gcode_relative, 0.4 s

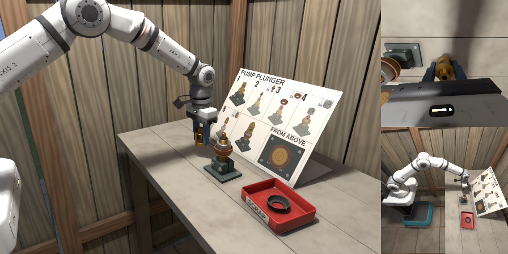R 724 74 66, 1 0 -100, -14 99 0, 41. Camera 304 -634 463, 43 81 -39, 88 -47 -1

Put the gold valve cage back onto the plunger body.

G91 G1 X-2.7 Y-37.5 Z73.0 A-0.3 B0.0 C5.3 S29.9
